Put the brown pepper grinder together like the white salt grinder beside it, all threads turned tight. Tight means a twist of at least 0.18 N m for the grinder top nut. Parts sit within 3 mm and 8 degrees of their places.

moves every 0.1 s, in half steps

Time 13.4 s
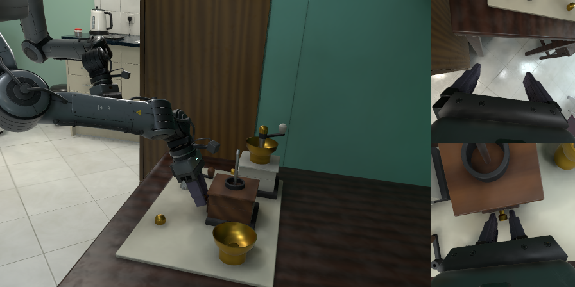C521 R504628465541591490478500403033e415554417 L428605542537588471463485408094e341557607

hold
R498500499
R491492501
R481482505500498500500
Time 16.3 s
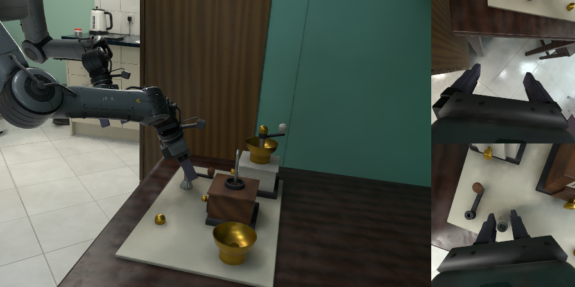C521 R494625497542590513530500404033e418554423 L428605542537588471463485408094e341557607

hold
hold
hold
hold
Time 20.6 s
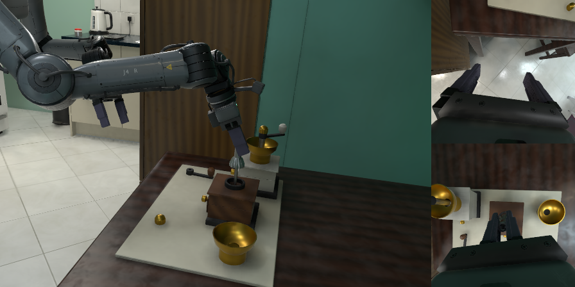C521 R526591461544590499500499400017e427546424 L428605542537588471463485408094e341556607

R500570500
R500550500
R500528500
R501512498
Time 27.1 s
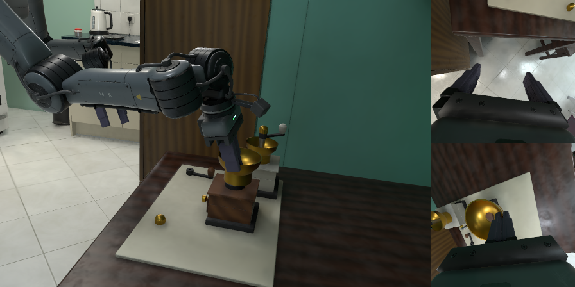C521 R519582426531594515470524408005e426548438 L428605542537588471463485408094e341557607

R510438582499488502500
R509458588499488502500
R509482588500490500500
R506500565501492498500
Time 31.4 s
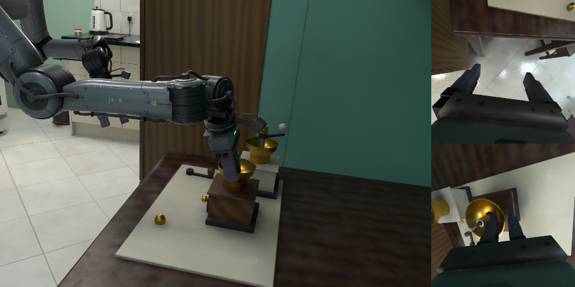C521 R521600450529594517480523405024e421552433 L428605542537588471463485408094e341557607

R480446501497496497500e492510540
R469434511495494496516e487512562
R462452540493492495500e479514563
R459480572492490494500
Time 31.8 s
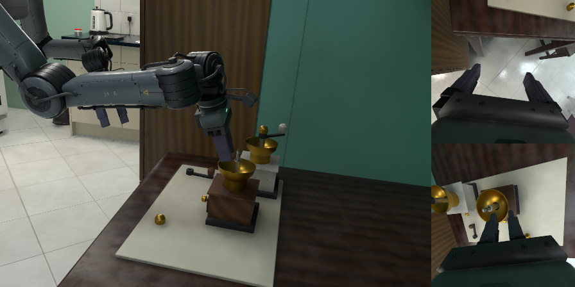C521 R515588454532594515484521403026e418555444 L428605542537588471463485408094e341557607

R460506587491490496500
R463522591492492494500
R467534590492492494500
R470542589493490495500
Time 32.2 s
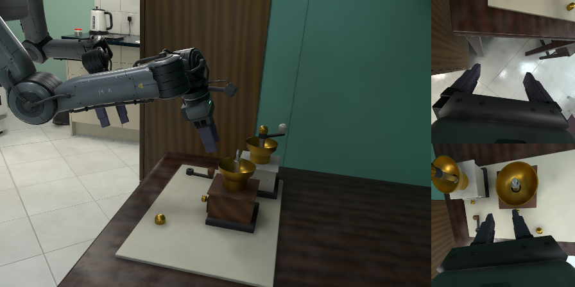C521 R507592473535593510492514401040e411559444 L428605542536588471463485408094e341557607

R470544589494490493500
R470546587494492493500
R469548587493492495500
R470546587493492495500
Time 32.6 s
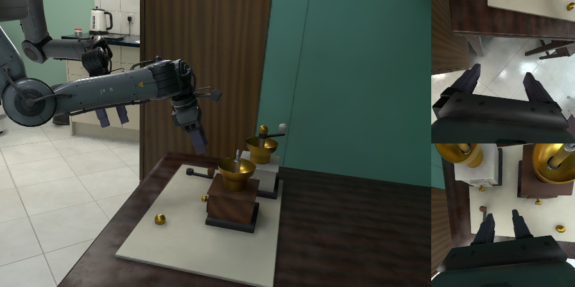C521 R500602493538592508499509400040e412559437 L428605542537588471463485408094e341557607

R470546587494490493500e516490502
R471546585494490493500
R473548582494492493500
R478548573494492493500
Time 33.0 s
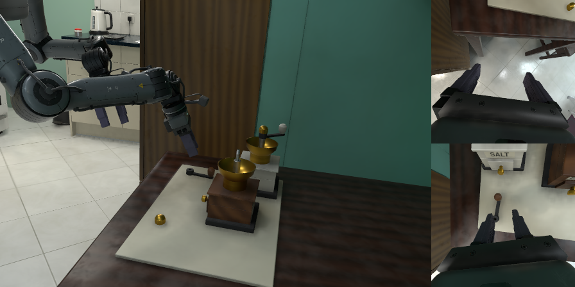C521 R494612511542590505506503400040e416556439 L428605542537588471463485408094e341557607

R486540549495494496500
R495530522496496498500
R500518506
R499510502501498498500
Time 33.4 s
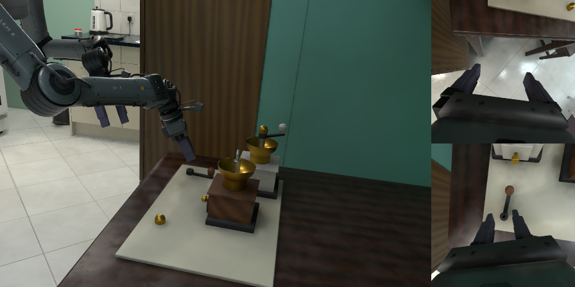C521 R492619518544590504509500400040e419554443 L428605542537588471463485408094e341557607

hold
hold
hold
hold
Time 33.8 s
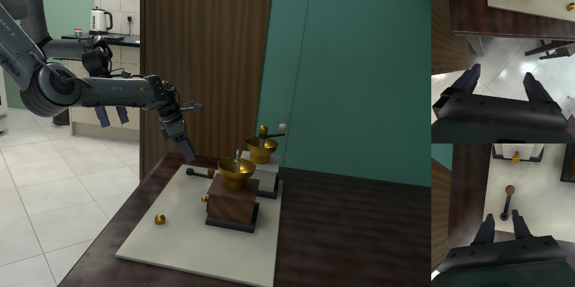C521 R492620518545589504509500400040e419554443 L428605542537588471463485408094e341557607

R502512501
R504528502497500501500
R506542502
R508550501
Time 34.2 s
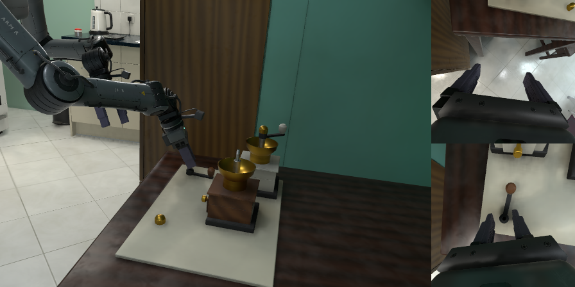C521 R493627519544590503509499400040e420553445 L428605542537588471463485408094e341557607

R506542500
R504526500
R502512501
hold
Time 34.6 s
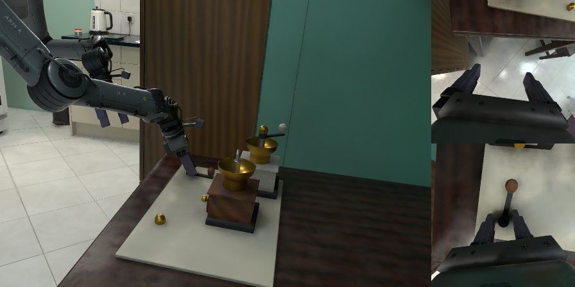C521 R494632519544590504509499400040e421552448 L428605542537588471463485408094e341557607

R500500500
R500500500500500500460
hold
hold
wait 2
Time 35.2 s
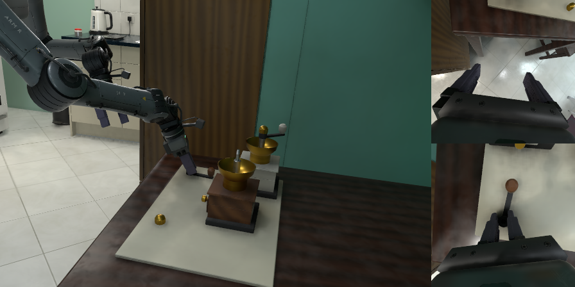C521 R494632519544590504509499400022e421552448 L428605542537588471463485408094e341557607

hold
hold
hold
R500484500
R502466496500502500500
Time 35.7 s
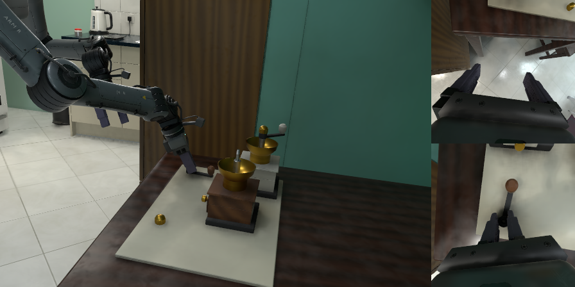C521 R494629519544590504509499400022e421552447 L428605542537588471463485408094e341557607

R511444479500504500500
R524426458500508500500e493508465
R533424440500510500500
R536430433500510500500
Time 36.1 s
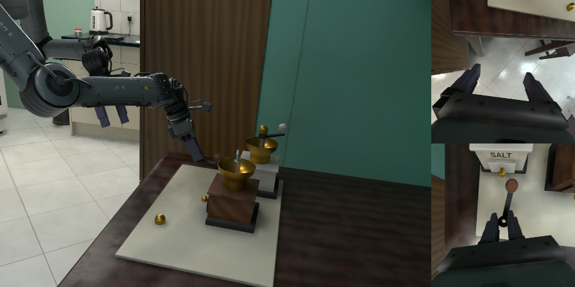C521 R499614509544590501503500400022e420554440 L428605542537588470463485408094e341557607

R540430430500510500500
R538432429500510500500
R538432429500510500500
R538432429500510500500
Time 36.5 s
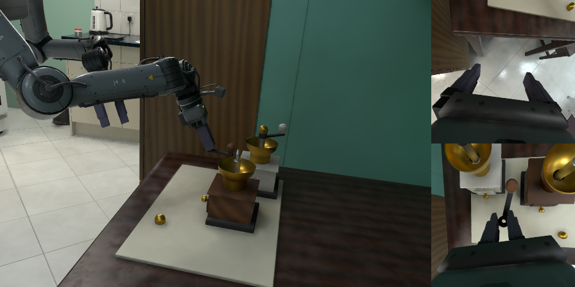C521 R508599493544590498496500400022e419554435 L428605542537588470463485408094e341557607

R540432430498510499500
R540432430498508499500
R541436426500510500500
R540444424500510500500
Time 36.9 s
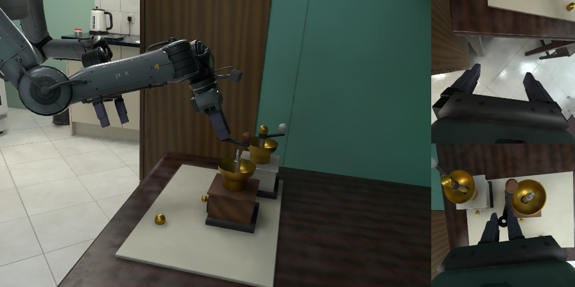C521 R516585477544590495488500401022e421553436 L428605542537588471463485408094e341557607

R544464421498510499500
R544484421498510499500
R532500438500508500500
R520506463e503496482
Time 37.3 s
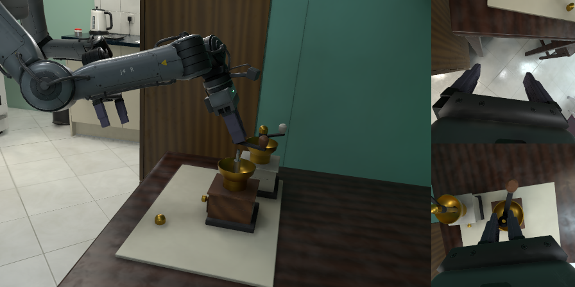C521 R524582462543590492482500402022e424549432 L428605542537588470463485408094e341557607

R509508484500502500500
R502504494
R502500496
R501500498
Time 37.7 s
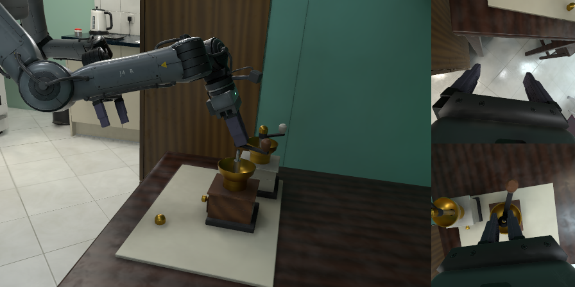C521 R525582460543590492482500402022e424549431 L428605542537588471463485408094e341557607

hold
hold
R500506500499500497500
R500510500
R500512500
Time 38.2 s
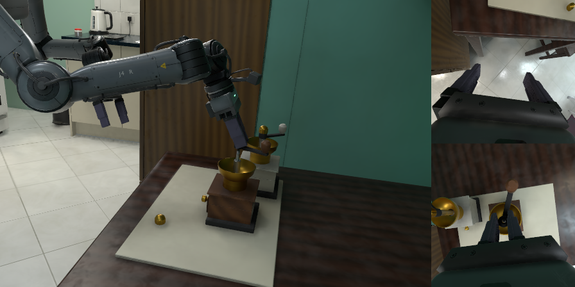C521 R525584460544589491482500402022e424550429 L428605542537588471463485408094e341557607

R499510502
R500508500
R500508500
R500506500
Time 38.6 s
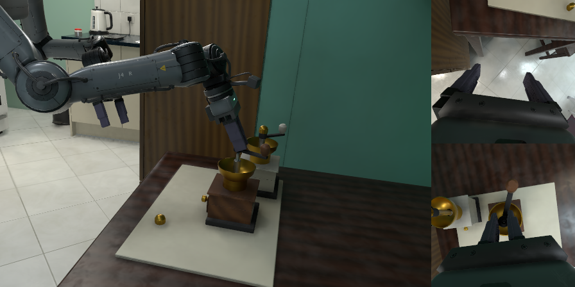C521 R525586460544589492482500402022e424550429 L428605542537588471463485408094e341557607

hold
hold
R500514500
R500526500
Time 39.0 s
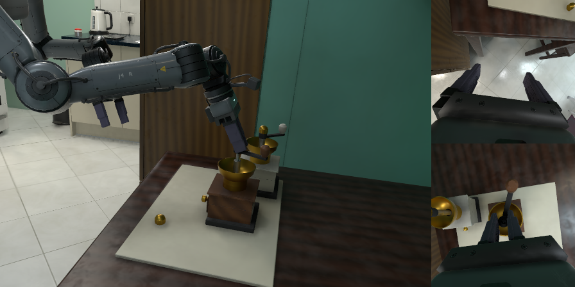C521 R525587460544589492482500402022e424549428 L428605542537588471463485408094e341557607

R500526500
R500520500
R500512500
hold
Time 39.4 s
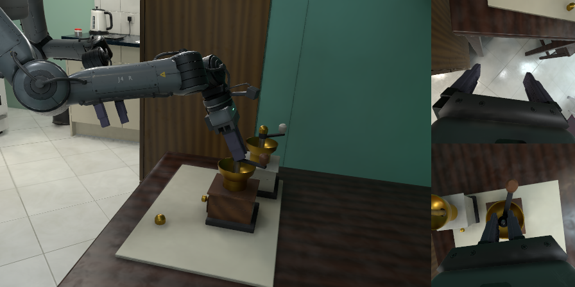C521 R525592460544589491482500402022e424549426 L428605542537588471463485408094e341557607

R500502500
hold
R500502500500500500517
hold
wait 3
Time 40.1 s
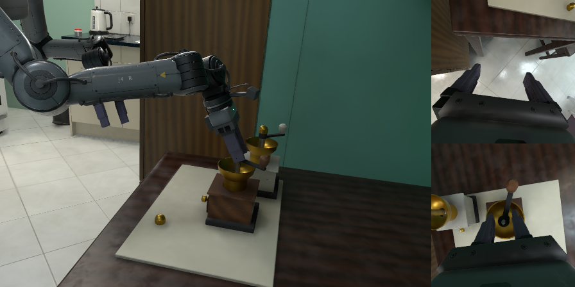C521 R525592460544589491482500402039e424549426 L428605542537588471463485408094e341557607

hold
R500496500
R493484501
R481472503501498503500
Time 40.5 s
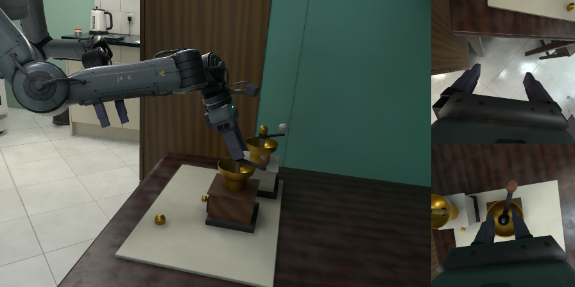C521 R524590460544589492482500402039e423550427 L428605542537588471463485408094e341557607

R458470502500492511500
R437480496501486520500
R420520484499482523500
R413556475498482525500
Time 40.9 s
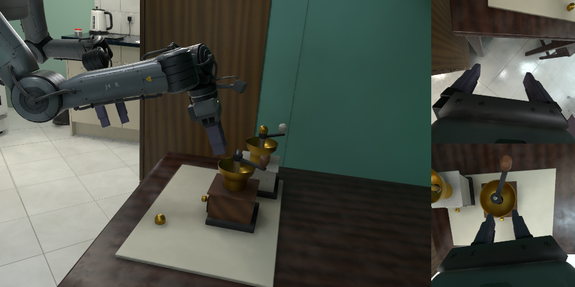C521 R510590458532595496493498400039e417556438 L428605542537588471463485408094e341557607

R412574468498482525500
R415578469499482523500
R418578473499484523500e446526521
R418578473499484523500e445526514
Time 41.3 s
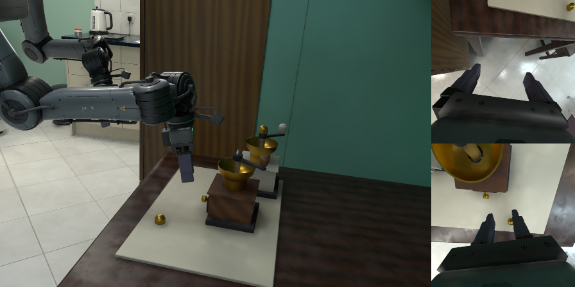C521 R491607452515599499506498400039e405563445 L428605542537588471463485408094e341557607

R423578472499484523500e453520504
R431574474500484522500
R455558484500488515500
R478540491501494509500
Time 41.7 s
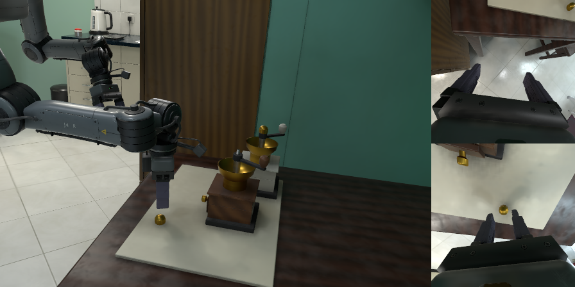C521 R478621447502600500517500401039e397566444 L428605542537588471463485408094e341557607

R493520497500496504500
R498510499
R502504501499500502500
R500500500
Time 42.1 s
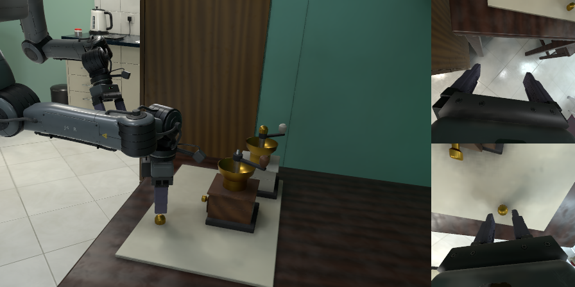C521 R478623447500600500518500402039e398566442 L428605542537588471463485408094e341557607

hold
hold
R500512500
R500524500501498498500
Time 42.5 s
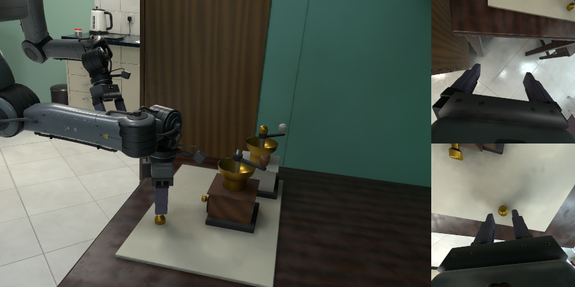C521 R478625447500600500518500402039e398566442 L428605542537588471463485408094e341557607

R500536500
R499544502
R500538500
R500524500
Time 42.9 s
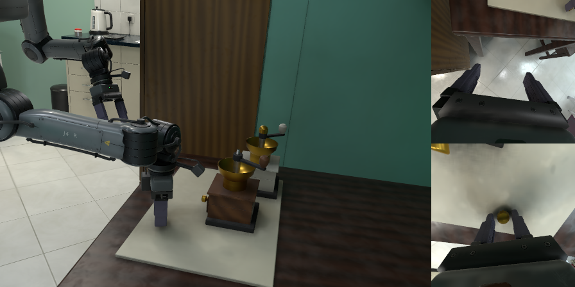C521 R478633447500600500519500402039e398566432 L428605542537588471463485408094e341557607

R500510500
hold
hold
R500500500500500500461
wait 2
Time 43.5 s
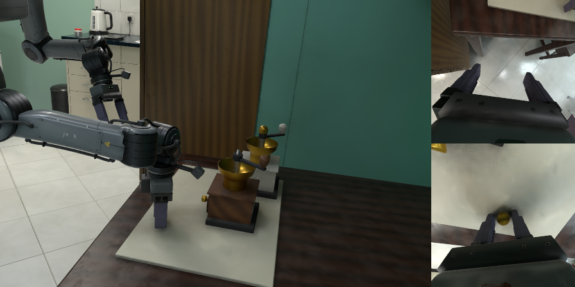C521 R478634447500600500519500402039e398566431 L428605542537588471463485408094e341557607

hold
hold
hold
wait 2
R500484500
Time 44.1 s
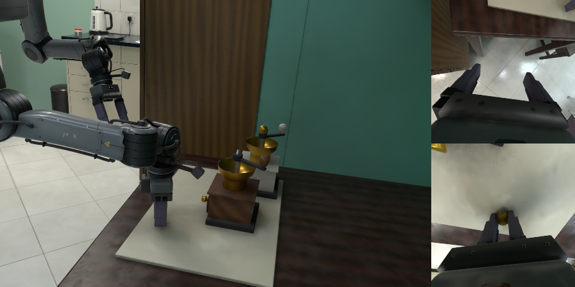C521 R478634447500600500519500402024e398566431 L428605542537588471463485408094e341557607

R502466501
R511440505
R521418507e517492580
R539412512499498502500e529484577
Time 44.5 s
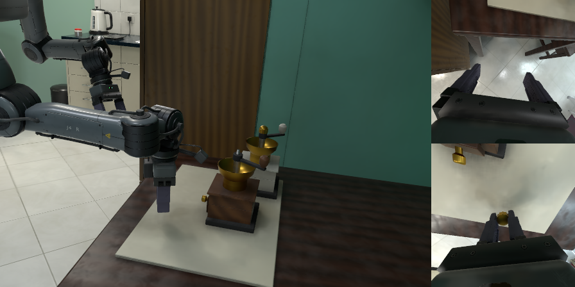C521 R480621448501600500519500402024e399565443 L428605542537588471463485408094e341557607

R550416516e546474556
R562420517500498500500e561466536
R570426520500498500500
R571428521
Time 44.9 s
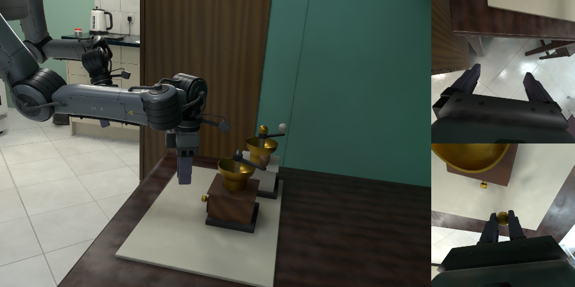C521 R493604452500600500520500402024e412558452 L428605542537588471463485408094e341557607

R573430522498498499500
R573432522
R575434522501498498500
R579442524
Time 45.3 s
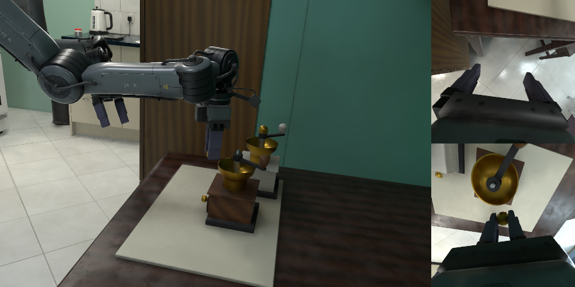C521 R509589457500600500522500402024e427546451 L428605542537588471463485408094e341557607

R577458523501498498500
R558480517
R535500510
R516508504
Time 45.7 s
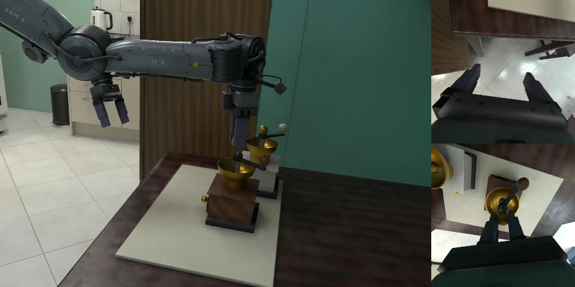C521 R522584460500600500522500403024e439533445 L428605542537588471463485408094e341557607

R507504503
R504502502
hold
hold
hold
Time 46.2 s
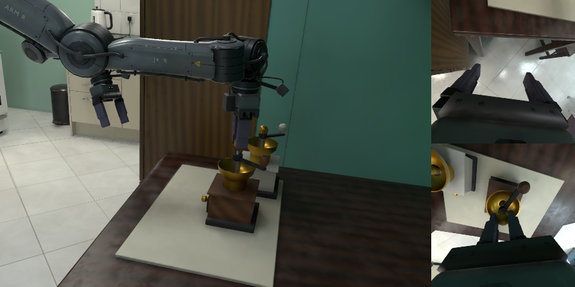C521 R523584461501600500522500403024e439532445 L428605542537588471463485408094e341557607

R497506501499500502500
R497512501501500503500
R498512499
R500510500
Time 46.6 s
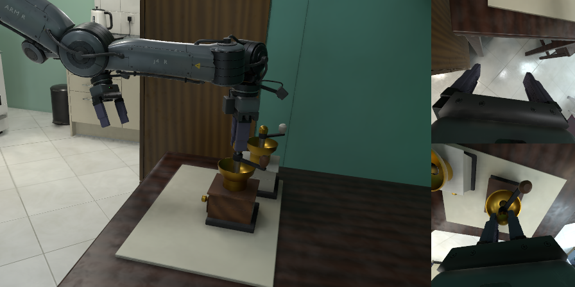C521 R523586461500600501522501403024e439532444 L428605542537588471463485408094e341557607

R500510500
R500510500
R500512500
R500510500
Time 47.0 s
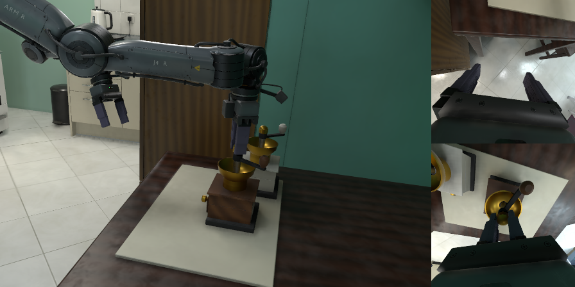C521 R523589461500600501523501403024e439532443 L428605542537588471463485408094e341557607

R498506499
hold
hold
R498504499499544502500
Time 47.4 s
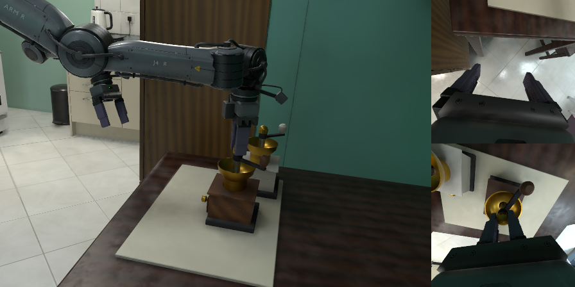C521 R523589461500600501523501403024e439532443 L428605542537588471463485408094e341557607

R498504499499590502500
R499504502499608502500
R499504502499610502500
R498504499499610502500
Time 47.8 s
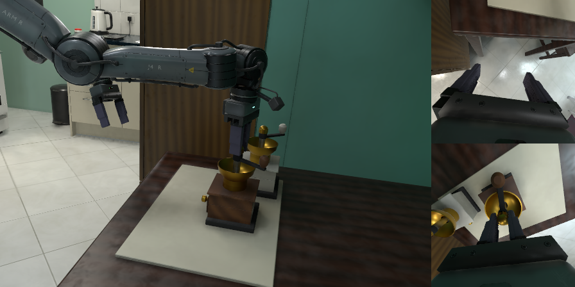C521 R523589461500600500443500418024e436536446 L428605542537588471463485408094e341557607

R498504499499610502500
R498504499499610502500
R497504501499608502500
R499504502499608502500
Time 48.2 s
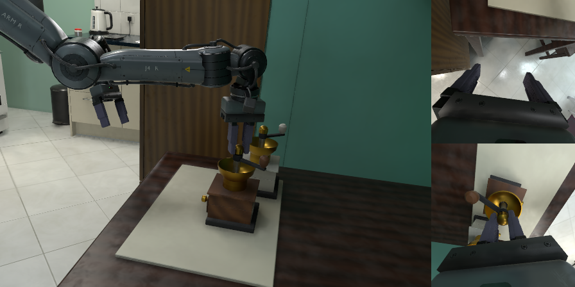C521 R523589461500600500401500486024e434539447 L428605542537588471463485408094e341557607

R499504502499610502500
R497504501499610502500
R497504501499610502500
R497504501501610503500
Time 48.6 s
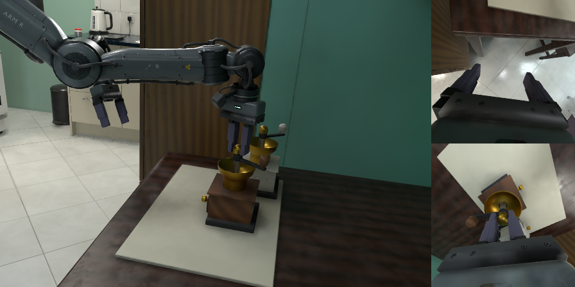C521 R523589461500600500423500563024e433539449 L428605542537588471463485408094e341557607

R497504501501610503500
R499504502499608502500e513480516
R499504502501608503500
R499504502502610501500
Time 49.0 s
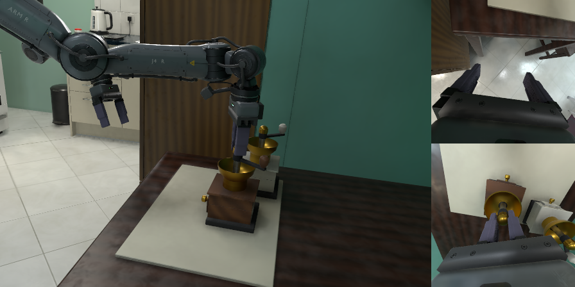C521 R523589461500600500493500600024e436536451 L428605542537588471463485408094e341557607

R497504501500610500500
R499504502499610502500
R499504502502610501500e520456525
R500504500500608500500
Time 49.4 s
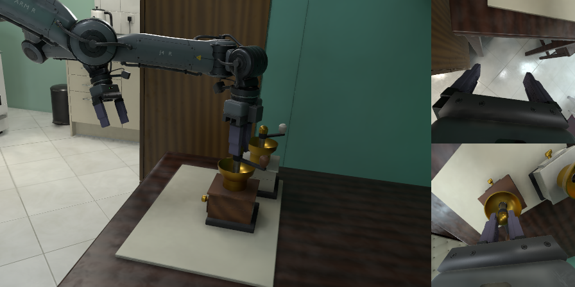C521 R523589461500600500568500573024e439529456 L428605542537588471463485408094e341557607

R500504500500608500500
R499504502500610500500
R499504502500610500500
R497502501500610500500
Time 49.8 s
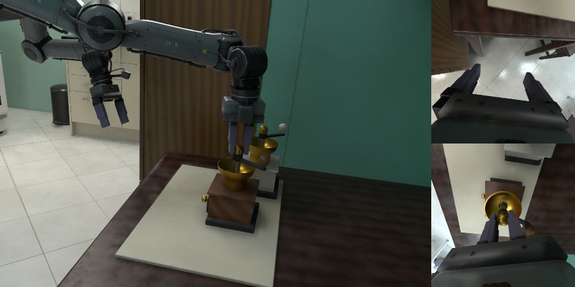C521 R523589461500600500600500500024e443520459 L428605542537588471463485408094e341556607

R498502499499610502500
R500502500499608502500
R499502502500608500500
R497502501500608500500
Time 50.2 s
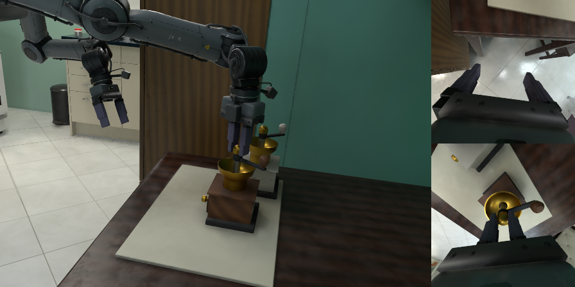C521 R523589461500600500568500426024e445514460 L428605542537588471463485408094e341556607

R497502501499608502500e505488498
R499502502499608502500
R500502500500608500500
R498502499500608500500
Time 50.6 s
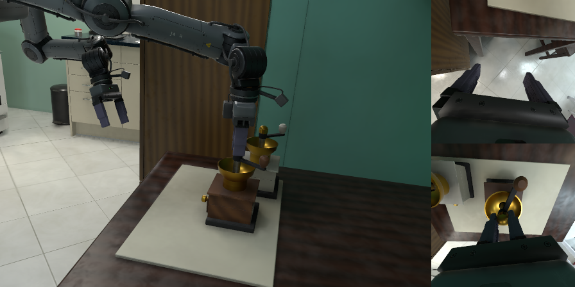C521 R523589461500600500492500400024e446512460 L428605542537588471463485408094e341557607

R497502501499600502510
R497502501499562502509
R498502499500522500500
hold
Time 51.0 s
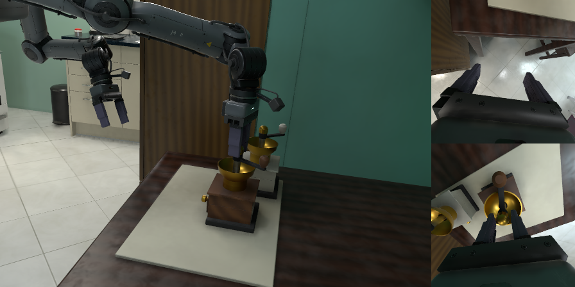C521 R523590461500600500455500411034e447510459 L428605542537588471463485408094e341557607

R502498501500492500500
R502498501500456500500
R500500500500418500500
R497502501500400500500
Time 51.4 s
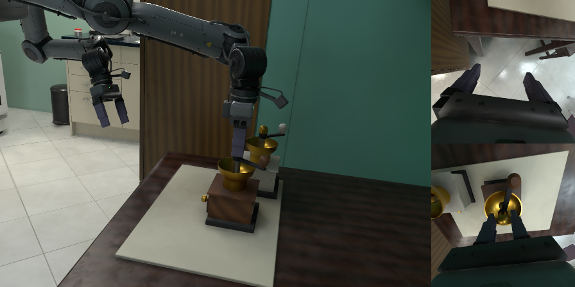C521 R523590461500600500496500400033e446510460 L428605542537588471463485408094e341557607

R500500500502396501500e495516502
R502498501502396501500
R501500498500396500500
R500500500501398498500
